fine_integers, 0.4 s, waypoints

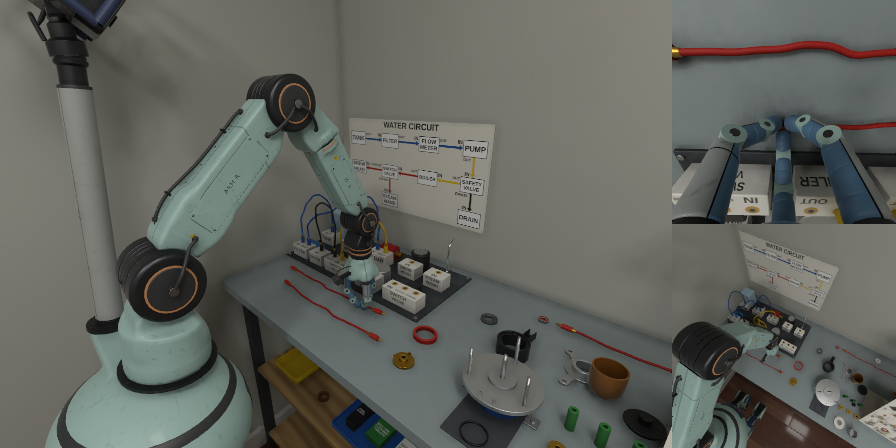R 441 -20 16, 1 0 -100, 48 88 0, 6, tips 0 -11 148, 9 4 148, -10 5 148. Base. Camera -154 -593 590, 62 69 -38, 73 -68 -5
44122,-1990,1620,7776,30361,21,579,0,-1149,14761,879,408,14799,-1034,505,14816,0,0,0

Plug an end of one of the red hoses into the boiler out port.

44001,-2083,3198,7787,30410,-17,2328,0,1427,13320,-1943,-1127,12565,1993,-1168,12476,0,-5,-1
